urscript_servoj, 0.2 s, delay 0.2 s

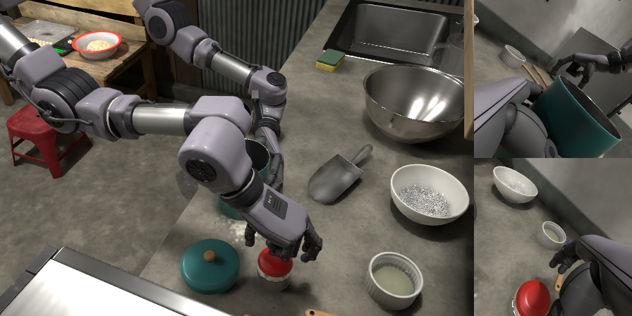R joints 45 2 59 8 -68 -11, 711 -267 101, -1 0 -100, 98 17 -1, 78, tips 15 0 125, 25 93 126, 5 93 126, -11 40 66, -27 37 59. L joints 40 -12 39 76 -64 -14, 586 -113 73, -37 -91 -19, -93 38 0, 96, tips 16 9 124, 26 -108 122, 5 -106 125, -16 -106 122, -39 -98 105. Torso joints 648. Base. Camera 801 -659 650, -29 69 -67, 92 39 0
servoj([0.7836, 0.0271, 1.0311, 0.1395, -1.1861, -0.1996]) # right
rq_move(48) # right
set_thumb([0.015, 0.000, 0.125]) # right
set_index([0.025, 0.093, 0.126]) # right
set_middle([0.005, 0.093, 0.126]) # right
set_ring([-0.011, 0.040, 0.066]) # right
set_little([-0.027, 0.037, 0.059]) # right
servoj([0.6950, -0.2065, 0.6826, 1.3283, -1.1253, -0.2474]) # left
rq_move(0) # left
set_thumb([0.016, 0.009, 0.124]) # left
set_index([0.026, -0.108, 0.122]) # left
set_middle([0.005, -0.106, 0.125]) # left
set_ring([-0.016, -0.106, 0.122]) # left
set_little([-0.039, -0.098, 0.105]) # left
set_torso([0.648])
set_base([0.000, 0.000, 0.0000])

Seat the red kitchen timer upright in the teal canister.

servoj([0.7762, 0.0252, 1.0194, 0.1385, -1.1672, -0.2012]) # right
rq_move(49) # right
set_thumb([0.015, 0.001, 0.125]) # right
set_ring([-0.012, 0.040, 0.065]) # right
set_little([-0.027, 0.037, 0.060]) # right
servoj([0.6935, -0.2070, 0.6862, 1.3243, -1.1253, -0.2427]) # left
rq_move(27) # left
set_thumb([0.018, -0.041, 0.124]) # left
set_index([0.028, -0.090, 0.126]) # left
set_middle([0.005, -0.083, 0.126]) # left
set_ring([-0.017, -0.097, 0.123]) # left
set_little([-0.040, -0.095, 0.107]) # left
